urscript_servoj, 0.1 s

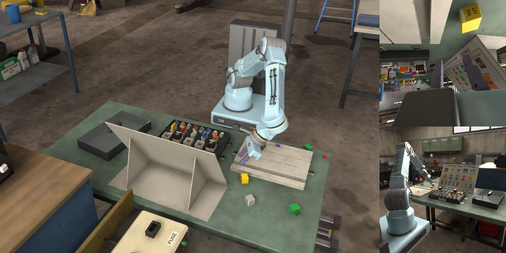R joints -40 45 -19 83 -44 69 -92, 618 187 81, 21 -52 -83, 92 38 -1, 36. Torso joints 489. Base. Camera 1688 454 941, -76 -34 -56, -41 91 -1
servoj([-0.6981, 0.7863, -0.3238, 1.4445, -0.7601, 1.2108, -1.6009])
rq_move(127)
set_torso([0.489])
set_base([0.000, 0.000, 0.0000])

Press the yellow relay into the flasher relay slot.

servoj([-0.7936, 0.8834, -0.3876, 1.3853, -0.8685, 1.2369, -1.5414])
